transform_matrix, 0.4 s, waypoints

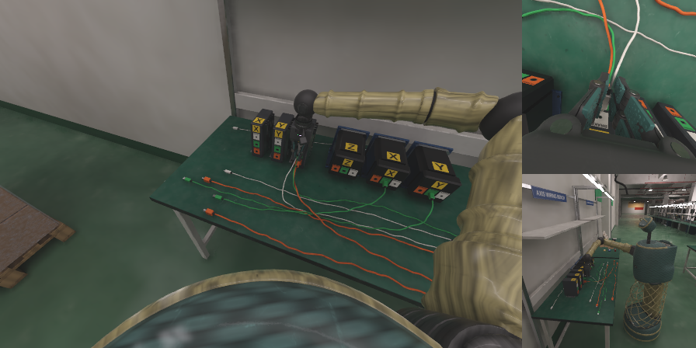R 723 -255 142, 2 -2 -100, 51 86 -1, 12. Base. Head -8 47. Camera 129 -12 679, 68 -9 -73, -14 -99 0
matrix: -0.861 0.508 0.019 0.723 0.507 0.862 -0.019 -0.255 -0.026 -0.007 -1.000 0.142; gripper: 0.012
base: 0.000 0.000 0.000
head: -0.138 0.818

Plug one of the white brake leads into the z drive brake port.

matrix: -0.862 0.507 0.019 0.725 0.507 0.862 -0.020 -0.255 -0.027 -0.007 -1.000 0.142; gripper: 0.000
base: 0.000 0.000 0.001
